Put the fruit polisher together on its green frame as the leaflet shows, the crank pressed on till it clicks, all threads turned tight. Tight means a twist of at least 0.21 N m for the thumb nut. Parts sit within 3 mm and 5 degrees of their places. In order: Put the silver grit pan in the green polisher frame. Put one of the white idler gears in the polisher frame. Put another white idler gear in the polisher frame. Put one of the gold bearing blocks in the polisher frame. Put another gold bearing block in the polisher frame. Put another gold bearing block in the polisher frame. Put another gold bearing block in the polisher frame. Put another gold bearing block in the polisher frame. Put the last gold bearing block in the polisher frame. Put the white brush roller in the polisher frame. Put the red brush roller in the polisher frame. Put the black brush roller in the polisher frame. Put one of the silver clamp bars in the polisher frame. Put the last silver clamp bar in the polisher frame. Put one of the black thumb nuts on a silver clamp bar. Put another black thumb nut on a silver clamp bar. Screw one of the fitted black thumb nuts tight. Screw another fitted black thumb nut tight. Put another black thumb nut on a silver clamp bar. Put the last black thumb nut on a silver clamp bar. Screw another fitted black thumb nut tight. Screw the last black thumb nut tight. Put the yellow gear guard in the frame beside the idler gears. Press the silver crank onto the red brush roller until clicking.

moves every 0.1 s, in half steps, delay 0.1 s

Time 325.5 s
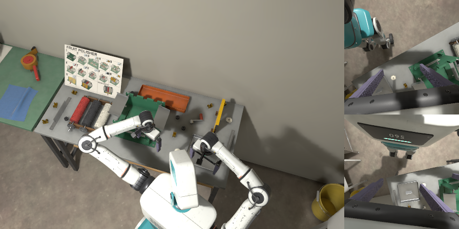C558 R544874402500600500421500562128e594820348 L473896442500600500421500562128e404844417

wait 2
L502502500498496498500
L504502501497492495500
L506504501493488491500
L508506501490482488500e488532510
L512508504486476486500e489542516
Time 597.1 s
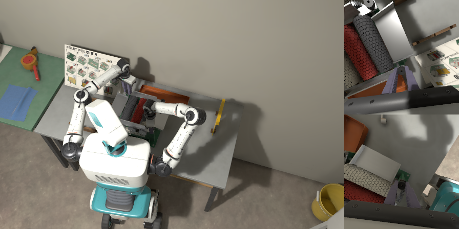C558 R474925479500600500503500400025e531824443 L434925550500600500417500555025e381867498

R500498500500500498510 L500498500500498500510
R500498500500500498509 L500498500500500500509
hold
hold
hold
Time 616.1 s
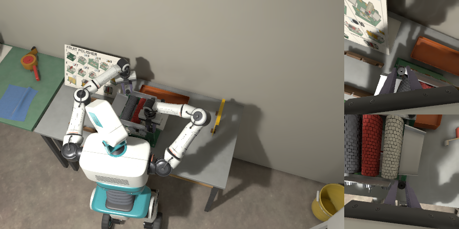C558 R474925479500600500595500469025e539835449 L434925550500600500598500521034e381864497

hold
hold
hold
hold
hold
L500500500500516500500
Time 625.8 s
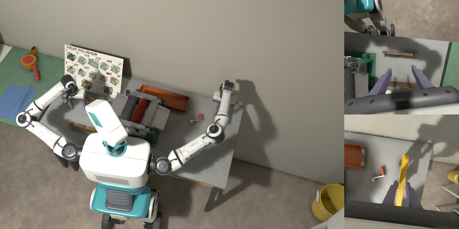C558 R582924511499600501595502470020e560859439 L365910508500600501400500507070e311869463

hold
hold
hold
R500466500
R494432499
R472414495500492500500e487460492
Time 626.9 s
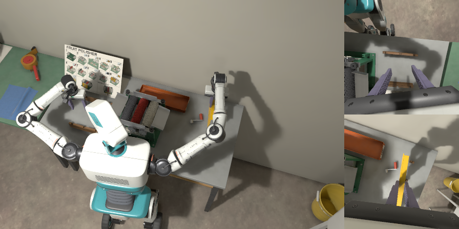C558 R564900508499600501599501489019e559849434 L365910508500600501400500507070e311869463

R396464479500468502500e496478487
R394468478500466502500e491476492
R394472478500466502500
R394474478500466500500
R394474478498464500500
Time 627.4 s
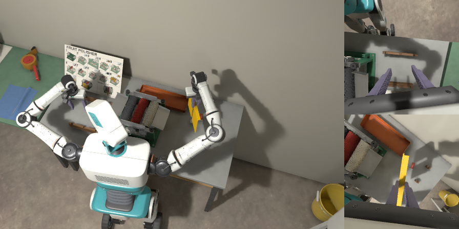C558 R533891501500600502597500524019e557843431 L365910508500600500400500507070e311869463

R394474478498466502500
R394474480500466502500e471470517
R394474480500466500500e466466519
R394474478500466500500e464468524
R394474478500466500500e459470526
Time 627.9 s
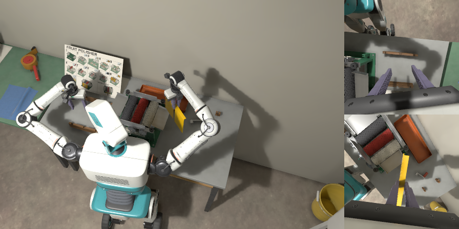C558 R507885496500600501586499551019e551836435 L365910508500600501400500507070e311869463

R394474478500466502500e453470527
R394474480500466502500
R394476480500466500500
R394478478500466500500
R394484478500466502500
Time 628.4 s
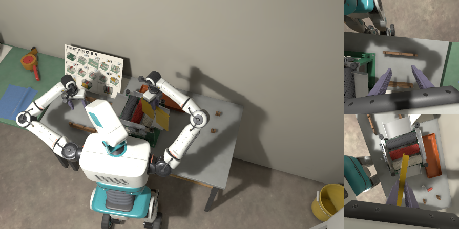C558 R478878490501600501565499576019e537828443 L365910508500600501400500507070e311869463

R394490478500466502500e433478527
R396500479500466500500e429480527
R400510479500466500500e432488529
R418530482500472500500e447500528
R441544488500480502500e464508524
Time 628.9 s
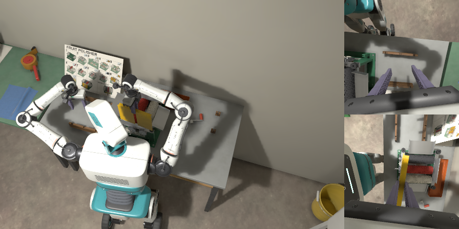C558 R450878484501600501537499593019e519823451 L365910508500600501400500507070e311869463

R466548494500490502500
R484540497500496502500
R496524499
hold
hold
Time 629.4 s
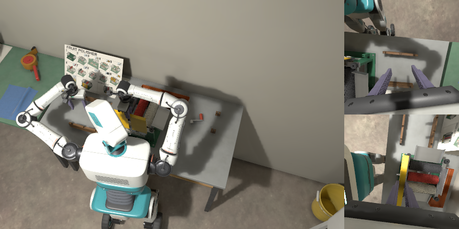C558 R444889483500600501530500595019e514826456 L365910508500600501400500507070e311869463

hold
R500512498498500500500
R500530498
R502542500498500500500
R502546500
R500546500498500502500
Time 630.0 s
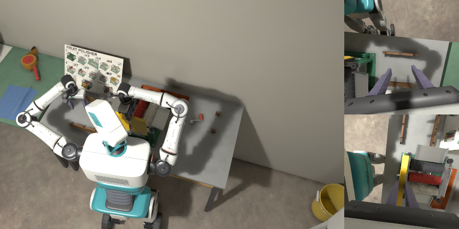C558 R444896483500600499530501595019e515829458 L365910508500600501400500507070e311869463

R500544502
R502536502e499508508
R502528502
R500520500502498498500
R500516500
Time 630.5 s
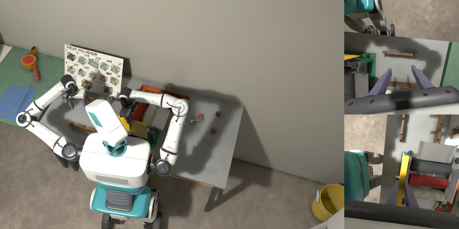C558 R444906483499600499530501595019e515831460 L365910508500600501400500507070e311869463

R500508500
hold
hold
hold
R500502500
R500506500
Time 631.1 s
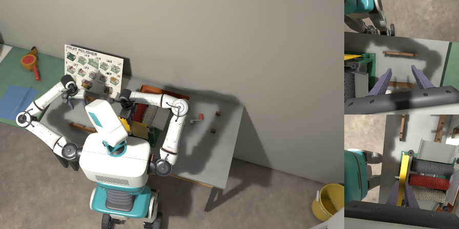C558 R444908483500600499530501595019e515832461 L365910508500600501400500507070e311869463

R500510498500502500500
R500510498
R500510500
R498510500
R498510498
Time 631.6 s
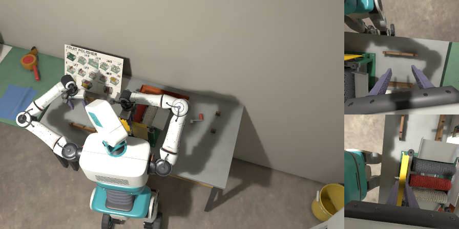C558 R444911483500600500531501595019e515833461 L365910508500600501400500507070e311869463

R500510498502500498500
R501510496
R500508498
R500508498
R500510498
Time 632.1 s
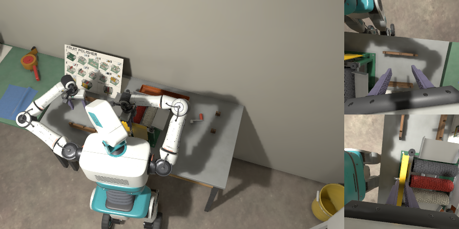C558 R444914482500600501530499595019e515833462 L365910508500600501400500507070e311869463

R501510496
R500510498
R500510498
R500510500
R500510500
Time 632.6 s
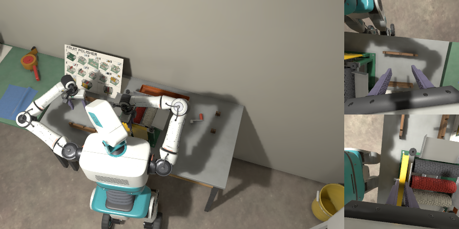C558 R444917482500600501530499595019e515834463 L365910508500600501400500507070e311869463

R500510500500500500500
R500510498
R500510498
R500510500
R500510500
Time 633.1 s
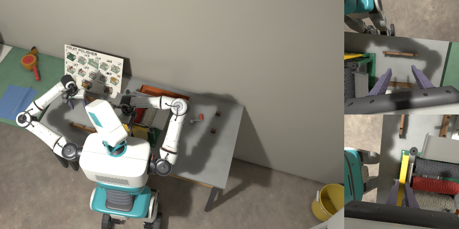C558 R444920482500600501530499595019e515835464 L365910508500600501400500507070e311869463

R500510500
R500510500
R500510498
R500508498
R500504500
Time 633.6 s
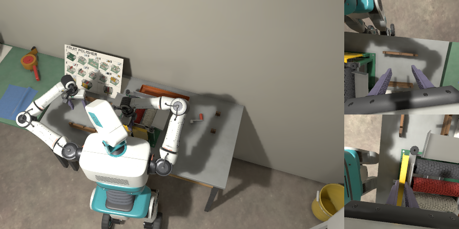C558 R444923482500600501530499595019e514836465 L365910508500600501400500507070e311869463

R500504500
hold
hold
R500498500
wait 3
R500500500500500500510
R500500500500500500504
hold
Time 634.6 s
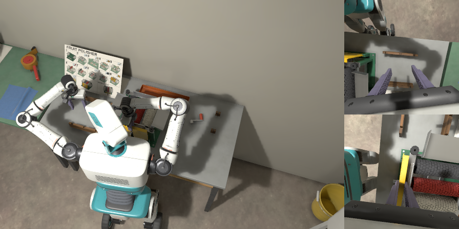C558 R444923482500600501530499595019e514836465 L365910508500600501400500507070e311869463

hold
hold
hold
R500490500
R500462500
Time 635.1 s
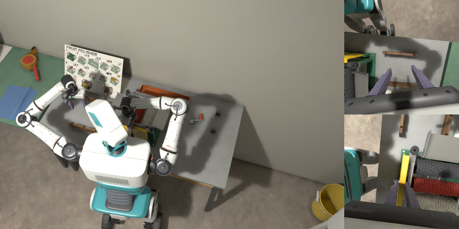C558 R444922482500600501530499595023e514836464 L365910508500600501400500507070e311869463

R504438501502504500500
R517436505502514500500
R531448509500524500500
R540470513498532500500
R546488516498536500497
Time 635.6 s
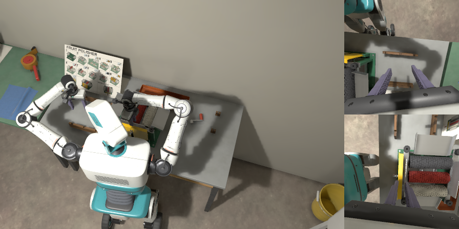C558 R448909483500600502542498591023e518832460 L365910508500600501400500507070e311869463

R546500516500538500500
R548506514500538500500e530494479
R548508514500536500500
R546508516500536500500
R546512516500536500500
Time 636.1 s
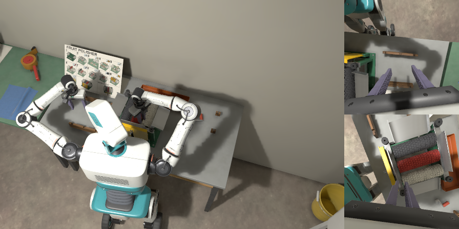C558 R463910488500600501574499568020e529831453 L365910508500600501400500507070e310869463

R548514514500536500500
R548516514500538498500
R546516516500538498500
R546516516500536500500
R548516516500536500500
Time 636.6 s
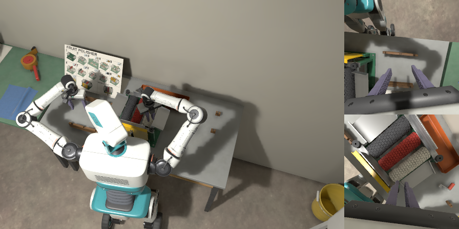C558 R474914492500600501591499541020e535833450 L365910508500600501400500507070e310869463

R548518514500536500500e519502483
R546518516502536500500
R546518516502538500500
R548520514500538500500
R548518514500536500500
